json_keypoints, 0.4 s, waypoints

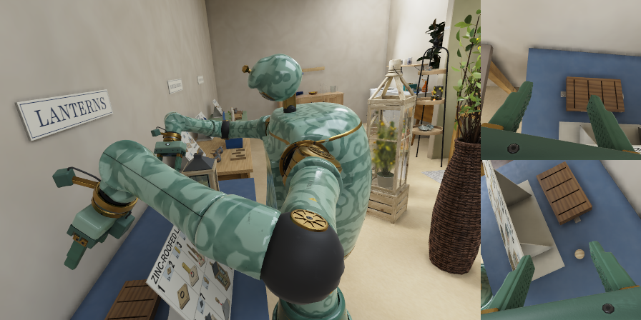R 495 -131 355, 15 57 -81, 97 -25 0, 66. L 506 358 401, 64 -10 -77, -17 -98 -1, 65. Base. Camera 184 770 689, 4 -94 -33, -99 0 -10
{"right": {"points": [477.0, -199.0, 451.5, 453.0, -119.7, 354.6, 536.6, -141.6, 354.5]}, "left": {"points": [429.6, 370.2, 493.3, 498.5, 315.7, 401.1, 513.2, 399.8, 401.9]}, "base": [0.0, 0.0, 0.000]}

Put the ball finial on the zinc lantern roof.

{"right": {"points": [507.9, -139.7, 335.6, 478.1, -93.0, 221.3, 558.7, -114.6, 221.9]}, "left": {"points": [429.6, 369.7, 493.5, 498.5, 315.2, 401.2, 513.3, 399.3, 402.1]}, "base": [0.0, -0.3, 0.000]}
